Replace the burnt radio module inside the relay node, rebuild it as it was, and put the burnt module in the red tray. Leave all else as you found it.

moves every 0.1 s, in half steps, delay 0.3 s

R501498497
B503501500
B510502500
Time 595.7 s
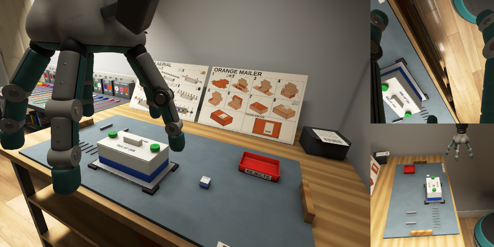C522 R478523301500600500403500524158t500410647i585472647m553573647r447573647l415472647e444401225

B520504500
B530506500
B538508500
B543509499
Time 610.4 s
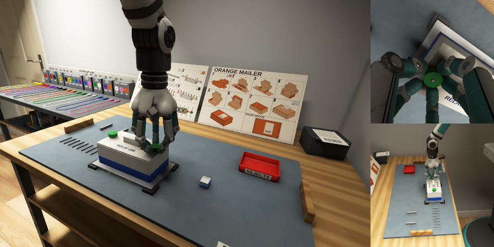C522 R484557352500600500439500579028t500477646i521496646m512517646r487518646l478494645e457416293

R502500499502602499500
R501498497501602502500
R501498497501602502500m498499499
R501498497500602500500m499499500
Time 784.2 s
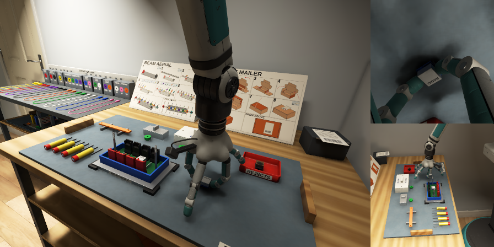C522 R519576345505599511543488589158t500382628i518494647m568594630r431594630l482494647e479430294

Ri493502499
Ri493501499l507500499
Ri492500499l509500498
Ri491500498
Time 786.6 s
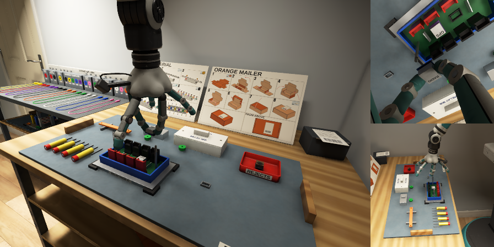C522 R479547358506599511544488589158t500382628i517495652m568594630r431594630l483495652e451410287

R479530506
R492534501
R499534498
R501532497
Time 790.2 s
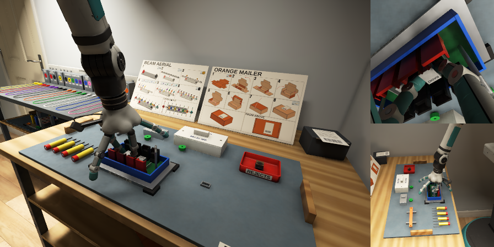C522 R463570363509598518544480588158t500382628i517495652m568594630r431594630l483495652e446421301

Ri506498500l495499499
Ri506498500l494499500
Ri506498500l493499499
Ri507499499l494500499
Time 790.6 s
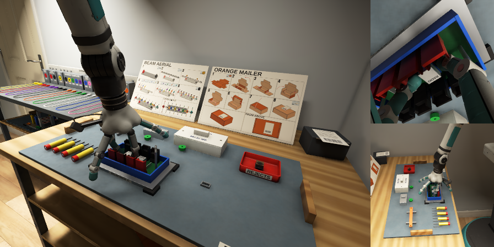C522 R463570363509598518544480588158t500382628i523492651m568594630r431594630l477492651e446421301

Rl496501499
Ri505499499l502502497
Ri500500498l507503496
Ri496501497l509503497
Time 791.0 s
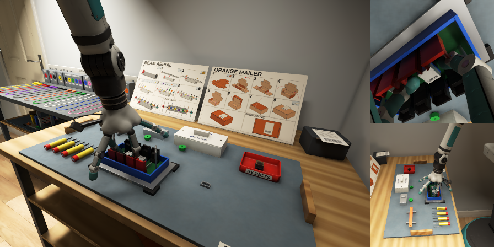C522 R463570363509598518544480588158t500382628i527492649m568594630r431594630l475492648e446421301

Ri496501498l505501500
R501492497l501499501
R501484497l499498502
R501482497496500501500l498498502
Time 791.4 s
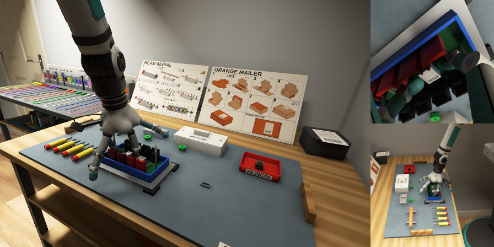C522 R463570363509598518544480588158t500382628i526492647m568594630r431594630l482495645e446421301

R502486499493500505500l499499501
R504492500491500505500
R504498499491498505500l500501499
hold
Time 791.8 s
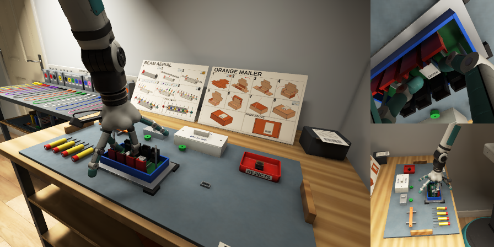C522 R463568363509598516544482588158t500382628i525492646m568594630r431594630l480493647e446419300

hold
hold
Ri489503500l511503499
hold
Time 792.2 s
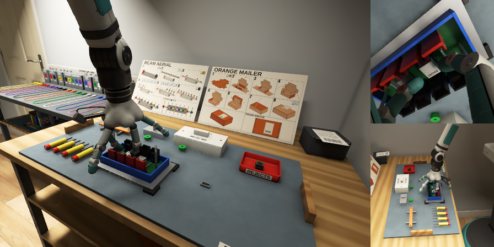C522 R463567363505599511544487589158t500382628i525492646m568594630r431594630l481494646e447420301

Ri489503500l508502500
Ri492503500
hold
hold
hold
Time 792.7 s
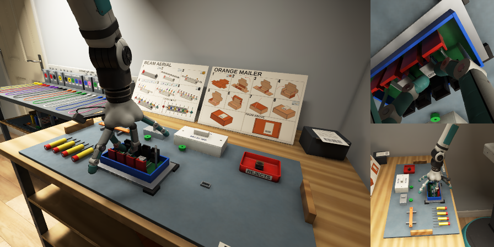C522 R463567363506599511544487589158t500382628i515495647m568594630r431594630l489496646e447420301

hold
hold
R499502498
R499506498
R501508497
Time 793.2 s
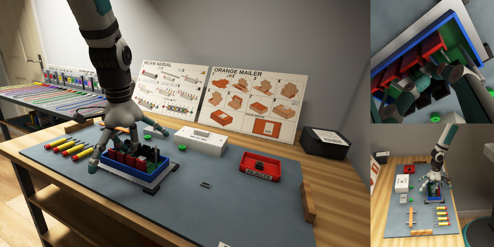C522 R463567363506599511544487589158t500382628i510497647m568594630r431594630l490497647e447420301

R501510497
R501512497i500499500
R501516497i501498501l499500502
R500518496i504495503l497498503
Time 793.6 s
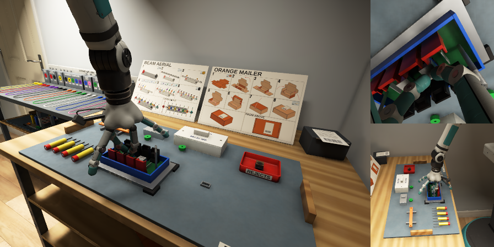C522 R463569363506599511543487589158t500382628i509498646m568594630r431594630l491497646e447421301

R500520496i507493505l494496505
R500524496498500501500i509490506l491494506
R500526496i511488507l489493507
hold
